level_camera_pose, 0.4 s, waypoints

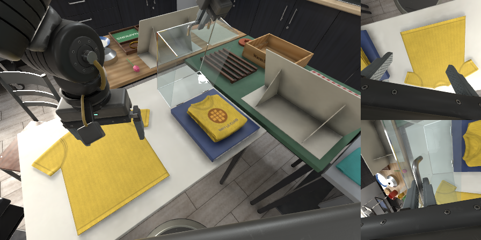R 66 240 602, -28 87 40, 48 49 -73, 10. L -150 320 202, 0 100 0, -99 0 -14, 110. Base. Head -8 52. Camera 623, 0 79 62, 100 0 0
R517560401472587540548549427010 L463580301500600500401500486110 B500500500 E500500

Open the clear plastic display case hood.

R515560403471586542548550428007 E499500
